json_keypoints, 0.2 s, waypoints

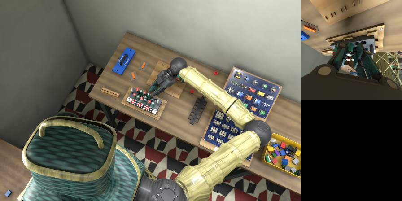R 613 -8 893, -37 38 -84, -70 -72 -2, 22. Base. Camera 64 -168 2269, 33 11 -94, 34 -94 1
{"arm": {"points": [658.4, -54.0, 994.6, 628.1, 7.3, 893.7, 598.8, -23.1, 893.0]}, "base": [0.0, 0.0, 0.000]}

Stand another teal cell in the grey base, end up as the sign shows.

{"arm": {"points": [663.4, -48.2, 1005.5, 640.8, 0.7, 896.2, 613.7, -31.7, 895.5]}, "base": [-0.1, 0.0, 0.000]}
